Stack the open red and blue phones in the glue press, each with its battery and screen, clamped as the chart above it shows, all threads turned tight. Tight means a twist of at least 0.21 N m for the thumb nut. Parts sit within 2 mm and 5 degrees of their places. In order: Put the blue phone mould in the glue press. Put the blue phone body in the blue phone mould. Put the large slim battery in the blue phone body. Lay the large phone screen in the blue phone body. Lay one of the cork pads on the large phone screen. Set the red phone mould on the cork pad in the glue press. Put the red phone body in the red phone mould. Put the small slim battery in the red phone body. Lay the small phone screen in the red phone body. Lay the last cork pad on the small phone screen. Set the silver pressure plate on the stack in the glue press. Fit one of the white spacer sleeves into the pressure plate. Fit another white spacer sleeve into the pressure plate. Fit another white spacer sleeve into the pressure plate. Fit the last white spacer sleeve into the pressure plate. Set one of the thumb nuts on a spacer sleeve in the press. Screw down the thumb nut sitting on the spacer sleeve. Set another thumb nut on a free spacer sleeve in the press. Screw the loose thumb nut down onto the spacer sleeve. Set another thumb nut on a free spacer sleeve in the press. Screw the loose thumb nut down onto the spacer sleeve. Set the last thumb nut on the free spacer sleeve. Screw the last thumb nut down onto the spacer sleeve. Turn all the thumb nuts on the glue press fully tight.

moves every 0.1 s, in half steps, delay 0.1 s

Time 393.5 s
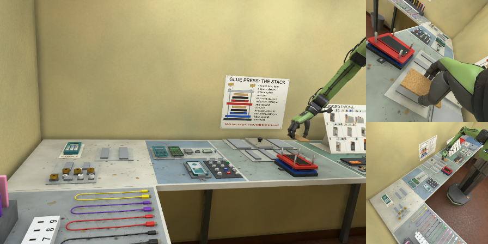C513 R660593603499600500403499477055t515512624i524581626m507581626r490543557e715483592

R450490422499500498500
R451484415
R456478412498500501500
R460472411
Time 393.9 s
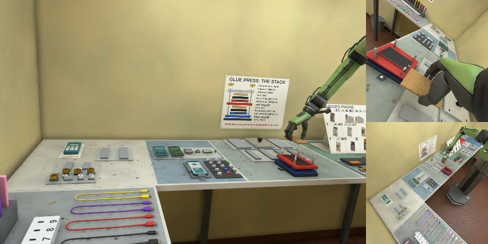C513 R650590587500600500403500477055t515512624i524581626m507581626r490543557e713482593

R467468412498502501500
R472464414
R478462420
R482464431
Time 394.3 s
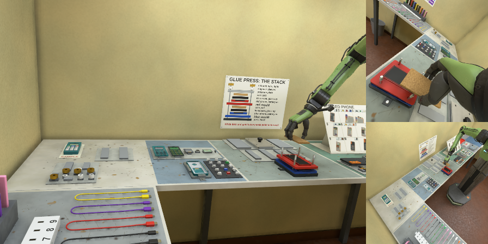C513 R643583568499600499402499478055t515512624i524581626m507581626r490543557e711481594

R490468443
R494474457
R497480469497500499500
R496488482
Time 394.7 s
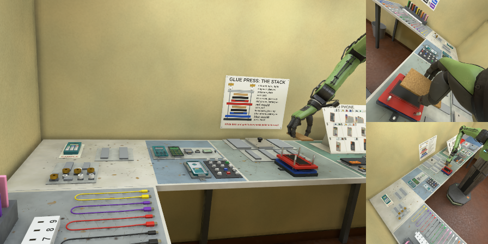C513 R641577557499600499402499478055t515512624i524581626m507581626r490543557e710480595

hold
hold
hold
hold
hold
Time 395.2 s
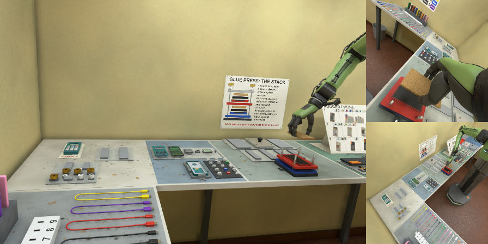C513 R641576556499600498402499478055t515512624i524581626m507581626r490543557e710480595

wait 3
R500504500
R500514500e502516499
R499530498e502532499
R499544498e505546498
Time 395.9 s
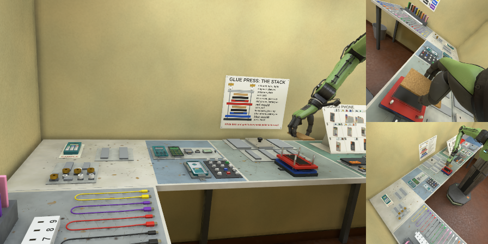C513 R641578556499600498402499478055t515512624i524581626m507581626r490543557e710483595

R499554498e513556494
R499558498e520560491
R497554499e513556494
R497550497e504548498
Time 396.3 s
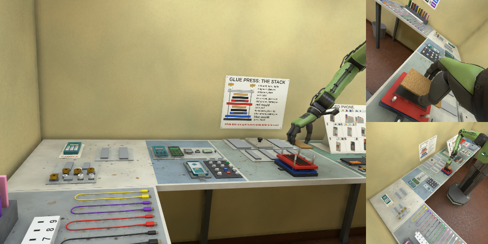C513 R641589556498600498402498479055t515512624i524581626m507581626r490543557e712495594

R497548497e502546499
R497548497e498544501
R497546497e496542502
R497538497e485534507
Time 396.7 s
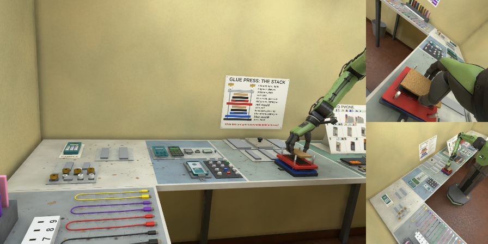C513 R641599556498600498402498479055t515512624i524581626m507581626r490543557e712504594

R497524497e487520506
hold
hold
hold
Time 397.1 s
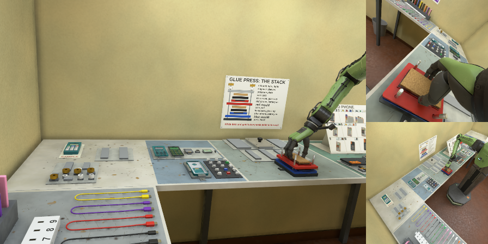C513 R640603556500600498402499478055t515512624i524581626m507581626r490543557e710507595

hold
hold
hold
hold
hold
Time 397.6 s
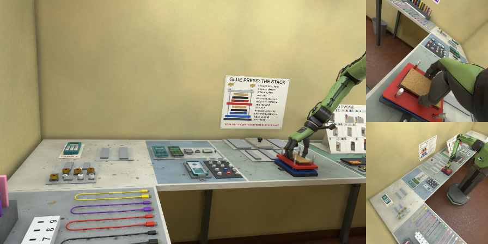C513 R641603556499600498402499478055t515512624i524581626m507581626r490543557e710507595

hold
hold
R500500500503500501500
R502500499503498501500
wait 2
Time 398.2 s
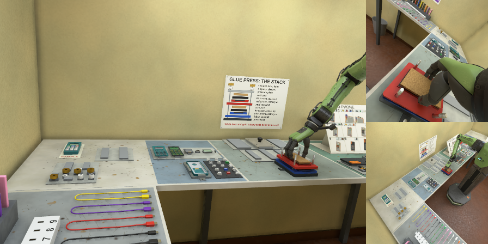C513 R641603556499600499403499478055t515512624i524581626m507581626r490543557e710507595

Rt502508499m499496499
Rt501506500i499498500m499497500
Rt500502500i500499500m500499500
R500500500t499499500i500501500m501501500
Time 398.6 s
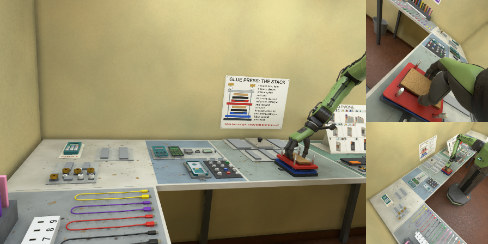C513 R641603556499600499403499478055t516511625i524581626m506581626r490543557e710507594

Rt499498500i500502500m501502500
Rt499497500i500504500m500504500
R500500500t500497500
Rt500498500m500503500r500499503
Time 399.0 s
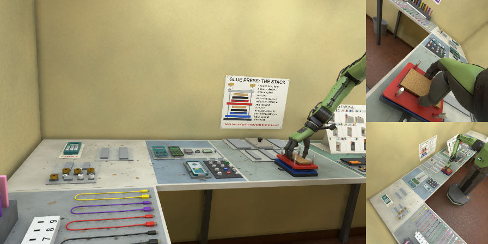C513 R641603556499600499403499478062t515508625i524585626m507585626r490543557e710508594

Rr500499505
Rr500499505
Rt500501500r500499505
Rm499500500r500499504
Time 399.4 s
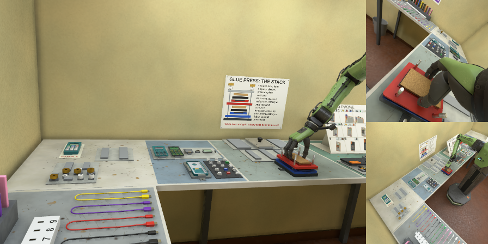C513 R641603556499600499403499478063t515508625i524585626m507586626r490541563e710508594

hold
hold
R500496500r500500501
R500482500e504484498
R500466500e504468498
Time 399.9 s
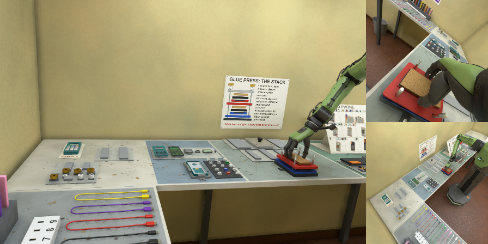C513 R641603556499600499403499478063t515508625i524585626m506586626r490541566e710506594

R502452499e496454502
R502446499e489446505
R502446499e489446505
R501452502e500454500
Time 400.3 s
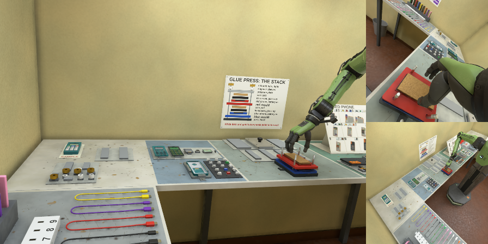C513 R641593555500600500403500477063t515508625i524585626m506586626r490541566e709495595

R503464501e515468493
R503482501e513486494
hold
hold
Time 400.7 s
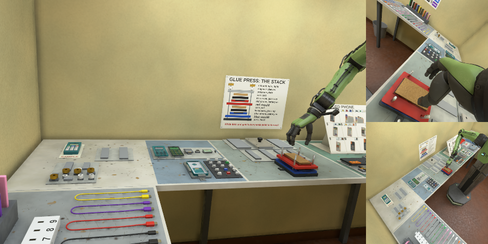C513 R641587556499600499403499478063t515508625i524585626m506586626r490541566e711491594

hold
hold
R492510530t500503500i500497500m500496500
R485520564t500511500i500489500m500488500
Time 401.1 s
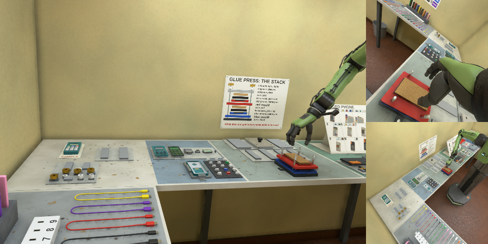C513 R641587556499600499403499478063t515508625i524585626m506586626r490541566e710491595

R477522591t500511500i500488500
R477518605t500504500i500499500m500498499
R475510612t500501500i500497500m500497500
R477498611i500497500m500497500
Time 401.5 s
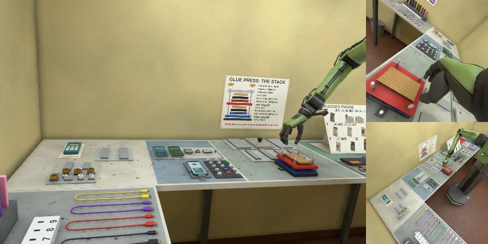C513 R636591576499600499403499477045t515517625i524577626m506577625r490541566e703486597

R477488611t500506499i499493499m500494499r500500498
R478480608t500501500i500498500m500499500r500499500
R477470606t500502500
R478460604r500500501
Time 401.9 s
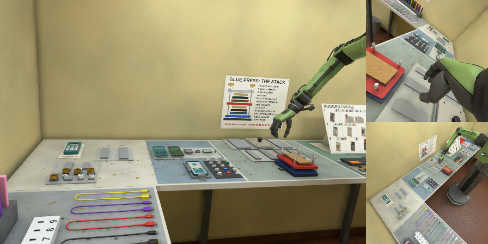C513 R632588600499600499403499477038t515520624i524572625m506572625r490540565e696481599

R479452601
R480444597
R482436591
R482430587
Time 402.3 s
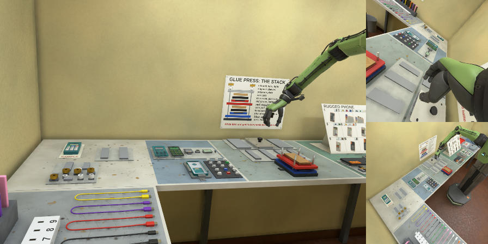C513 R627577621499600499403499478039t515520624i524573626m506573626r490540566e689476599

R483424580502500499500
R484420573
R487424559
R490432546
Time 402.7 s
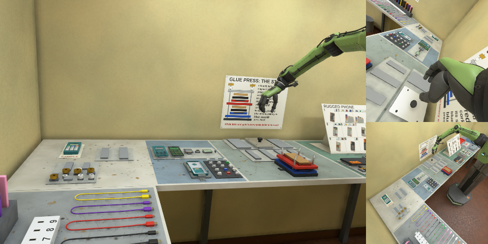C513 R624561638499600500403499477039t515520624i524573626m506573626r490540566e682471599

R493448534
R495462524
R497480512
hold
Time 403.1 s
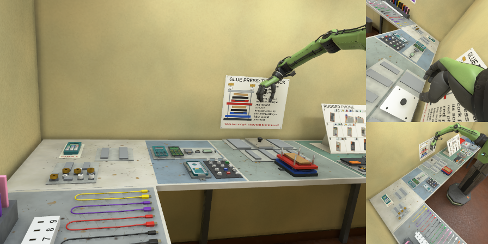C513 R623551644499600500403499478039t515520624i524573626m506573626r490540566e680469599

hold
R500500500
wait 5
R500502500
R500508500
R500518500e500518500
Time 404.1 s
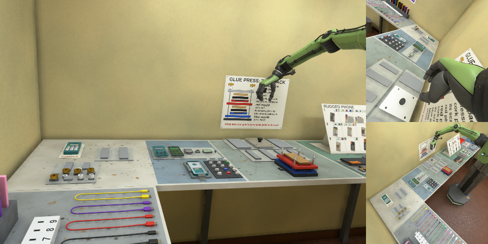C513 R623551644499600500403499478039t515520624i524573626m506573626r490540566e679470599

R499528498e502526499
R499538498e502536499
R498546501e502544499
R499554503e503548501
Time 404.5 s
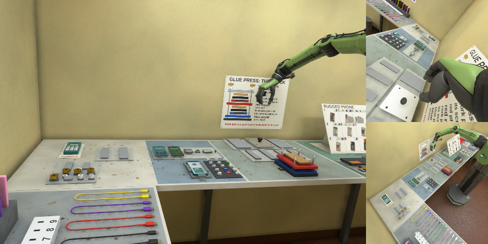C513 R623558644499600500403499478039t515520624i524573626m506573626r490540566e680478599

R500556500e504548500
R500552500e503548501
R499546503e500546500
R499546503e500546500
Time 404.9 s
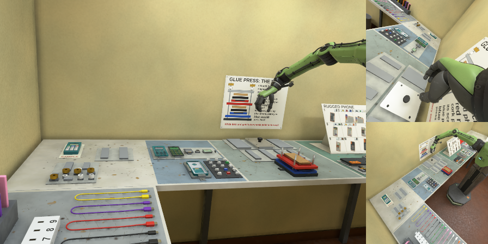C513 R623569644499600500402499478039t515520624i524573626m506573626r490540566e680488599

R499546503e500546500
R498546501e500546500
R498546501e500546500
R498546501e500546500
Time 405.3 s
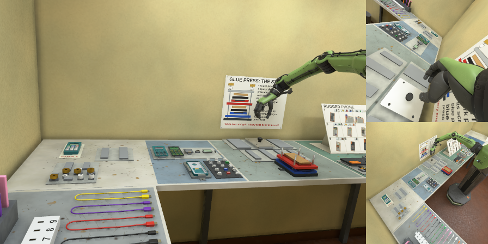C513 R623579644499600500402499478039t515520624i524573626m506573626r490540566e680498599

R499548503e502546499
R499548503e502546499
R498546501e500546500
R498546501e500546500
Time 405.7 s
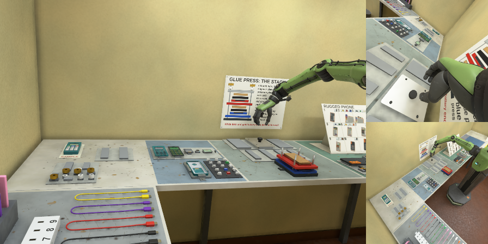C513 R623589644499600501402499478039t515520624i524573626m506573626r490540566e680508599

R498546501e500546500
R499548503e502546499
R499546503e502546499
R499548503e502546499
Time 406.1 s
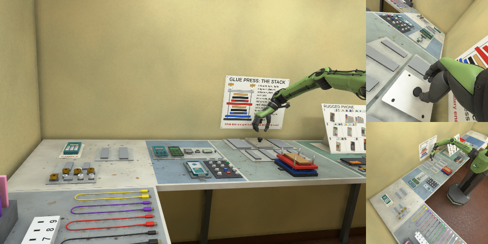C513 R623599644499600501402499478039t515520624i524573626m506573626r490540566e680518599

R498546501e500546500
R498538501e498544501
R498528501e497536499
R498516501e500520500
